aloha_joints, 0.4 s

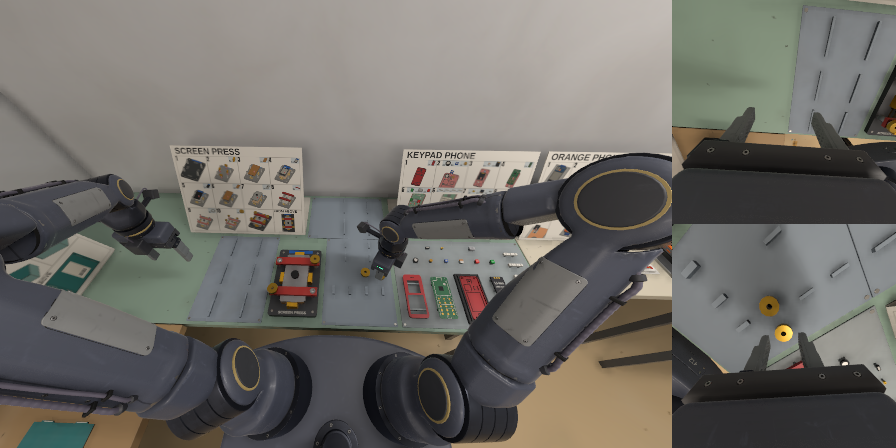R joints -1 28 19 122 -41 45 -9, 363 -127 47, 0 0 -100, 87 -50 0, 40. L joints 25 6 -10 103 -18 61 -27, 336 455 142, -1 0 -100, 0 -100 0, 82. Torso joints 482. Base. Camera 47 3 665, 62 2 -79, 3 -100 0
[0.431, 0.110, -0.172, 1.795, -0.311, 1.060, -0.472, 0.75, -0.018, 0.494, 0.328, 2.130, -0.713, 0.792, -0.155, 0.37, 0.482, 0.000, 0.000, 0.000]

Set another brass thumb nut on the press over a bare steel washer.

[0.431, 0.110, -0.172, 1.795, -0.311, 1.060, -0.472, 0.75, 0.021, 0.538, 0.357, 2.140, -0.783, 0.772, -0.383, 0.37, 0.482, 0.000, 0.000, 0.000]
